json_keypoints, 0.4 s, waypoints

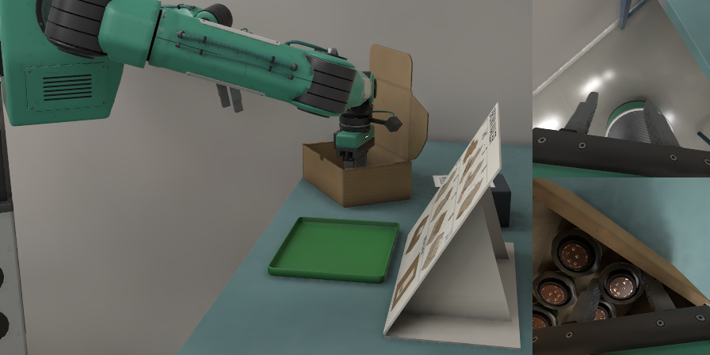R 651 -18 913, 1 0 -100, -71 -71 -1, 55. L 492 362 1026, 19 3 -98, 15 -99 0, 60. Base. Camera -114 -1681 1475, 31 91 -29, 95 -33 -2
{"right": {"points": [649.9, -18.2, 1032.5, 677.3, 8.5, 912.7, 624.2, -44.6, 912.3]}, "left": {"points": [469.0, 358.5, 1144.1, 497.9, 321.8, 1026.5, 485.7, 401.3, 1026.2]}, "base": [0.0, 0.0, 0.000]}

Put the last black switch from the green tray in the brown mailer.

{"right": {"points": [650.5, -18.3, 1027.5, 683.1, 13.5, 907.7, 619.3, -50.2, 907.3]}, "left": {"points": [469.1, 358.5, 1144.1, 497.9, 321.7, 1026.5, 485.7, 401.2, 1026.2]}, "base": [-0.2, 0.0, 0.000]}
